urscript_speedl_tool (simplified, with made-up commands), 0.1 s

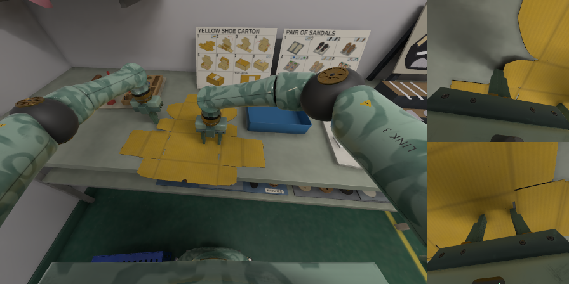R -8 480 380, 0 100 0, 100 0 -10, 52. L -263 469 490, 7 100 0, 99 -7 -9, 0. Base. Head 0 52. Camera 495, 0 79 62, 100 0 0

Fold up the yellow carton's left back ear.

right: speedl(in_tool([0.000, 0.000, 0.000, 0.00, 0.00, 0.00]), a=5)
right: rq_move(134)
left: speedl(in_tool([0.002, 0.035, -0.059, -0.36, 0.02, 0.00]), a=5)
left: rq_move(255)
set_base([0.000, 0.000, 0.00])
set_head([0.00, 0.00])
